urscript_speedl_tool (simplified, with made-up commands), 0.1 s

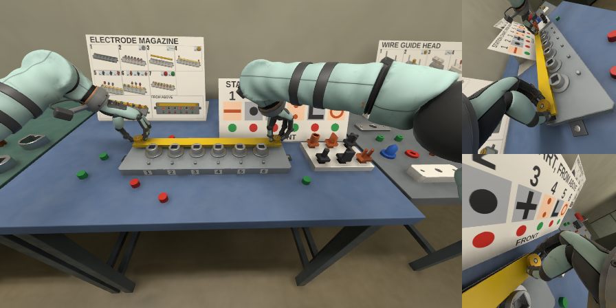R 143 285 411, -1 100 0, 91 1 41, 21, tips 12 22 104, 18 56 105, 3 55 105. L -268 285 397, 0 100 0, -91 0 -41, 20, tips 13 -23 104, 19 -57 105, 3 -56 105. Base. Head -3 18. Camera 340, 1 65 76, 100 -2 0

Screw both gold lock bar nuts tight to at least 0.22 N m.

right: speedl(in_tool([0.001, 0.008, -0.001, 0.07, 0.01, 0.56]), a=5)
right: rq_move(237)
right: set_thumb([-0.019, -0.039, 0.020])
right: set_index([0.000, 0.021, 0.010])
right: set_middle([-0.003, 0.013, 0.002])
left: speedl(in_tool([-0.006, 0.002, 0.003, -0.02, 0.00, 0.57]), a=5)
left: rq_move(236)
left: set_thumb([-0.002, 0.039, 0.020])
left: set_index([0.000, -0.013, 0.013])
left: set_middle([0.006, -0.016, 0.014])
set_base([0.000, 0.000, 0.00])
set_head([0.00, 0.00])
